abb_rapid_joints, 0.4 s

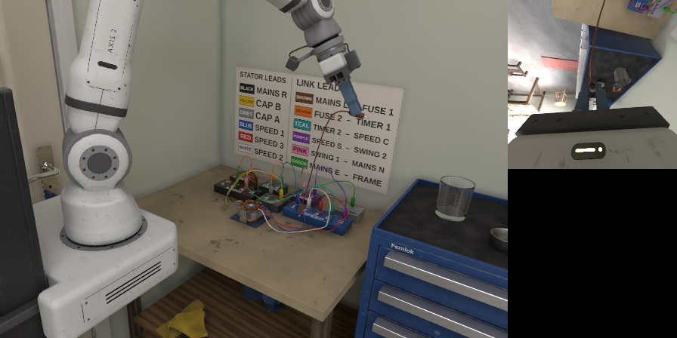R joints 31 8 108 -29 45 -120, 466 -337 411, 13 -48 -87, 96 27 -1, 11. Torso joints 602. Base. Camera -376 -642 602, 78 52 -36, 56 -82 3
MoveAbsJ [31.4,8.0,107.9,-28.7,45.4,-119.9], vmax, fine, tool0;
g_MoveTo 10.9;
Set_torso [602.1];
Set_base [0.0,0.0,0.0];

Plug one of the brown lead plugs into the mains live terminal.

g_MoveTo 0.0;
Set_base [0.1,0.0,0.0];
